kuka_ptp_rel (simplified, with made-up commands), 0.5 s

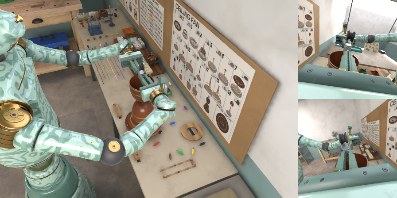R joints 70 28 -68 63 -42 74 -112, 556 -28 372, -8 100 2, 100 8 -1, 10. L joints 51 19 -30 70 145 -84 131, 553 42 365, 0 -100 1, -100 0 0, 2. Torso joints 415. Base. Camera 250 -867 1103, 26 67 -70, 93 -37 -1

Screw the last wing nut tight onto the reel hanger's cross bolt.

R: PTP_REL {A1 0.00, A2 0.00, A3 0.00, A4 -0.06, A5 0.00, A6 0.07, A7 -0.04}
R: GRIP(0.1)
L: PTP_REL {A1 0.11, A2 -0.62, A3 -0.25, A4 -0.22, A5 -0.58, A6 0.52, A7 -0.21}
L: GRIP(0.3)
